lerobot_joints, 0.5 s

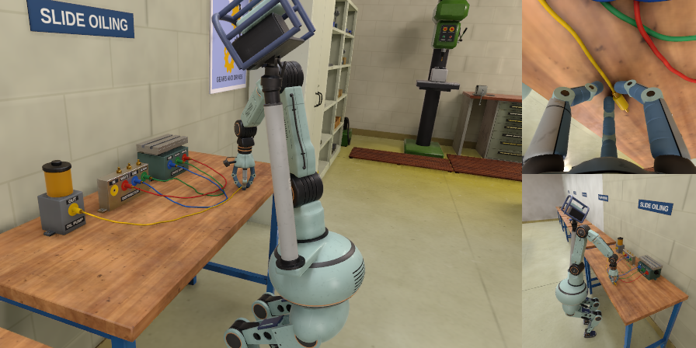R joints 26 -1 128 6 43 22, 293 -151 15, 0 -2 -100, 61 -79 2, 20, tips 0 -18 147, 15 9 147, -15 9 147. Torso joints 142. Base. Camera -528 1111 575, 48 -82 -32, -85 -52 5
{"j1.pos": 26.2, "j2.pos": -1.4, "j3.pos": 127.7, "j4.pos": 5.9, "j5.pos": 42.7, "j6.pos": 22.4, "grip.pos": 14, "thumb_x.pos": 0.0, "thumb_y.pos": -18.3, "thumb_z.pos": 146.7, "index_x.pos": 15.5, "index_y.pos": 8.8, "index_z.pos": 146.6, "middle_x.pos": -14.8, "middle_y.pos": 8.7, "middle_z.pos": 147.0, "t1.pos": 142.1, "forward.pos": 0.0, "left.pos": 0.0, "turn_left.pos": 0.0}

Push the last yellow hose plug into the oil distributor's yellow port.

{"j1.pos": 26.0, "j2.pos": -0.6, "j3.pos": 127.8, "j4.pos": 5.6, "j5.pos": 41.5, "j6.pos": 22.7, "grip.pos": 8, "thumb_x.pos": 0.0, "thumb_y.pos": -9.3, "thumb_z.pos": 146.6, "index_x.pos": 13.8, "index_y.pos": 7.7, "index_z.pos": 146.8, "middle_x.pos": -13.2, "middle_y.pos": 7.5, "middle_z.pos": 146.2, "t1.pos": 141.8, "forward.pos": 0.1, "left.pos": 0.0, "turn_left.pos": 0.0}
